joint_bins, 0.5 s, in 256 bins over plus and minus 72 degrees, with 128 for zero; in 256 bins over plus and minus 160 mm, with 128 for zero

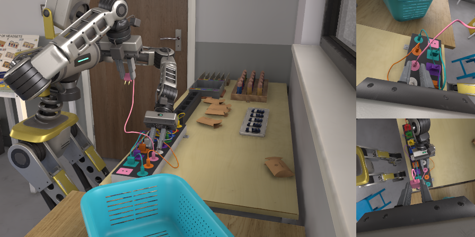R joints 100 56 -62 108 -61 104 -27, 370 -190 1085, 0 34 -94, 100 0 0, 22. L joints 84 17 -104 90 -73 30 -31, 430 -124 827, 0 -73 -68, -100 1 0, 22. Torso joints 332. Base. Camera 786 -1151 1320, -24 91 -34, 97 26 0

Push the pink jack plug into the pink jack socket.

116 116 121 140 114 108 141 0 145 157 135 150 139 149 126 51 129 128 128 128
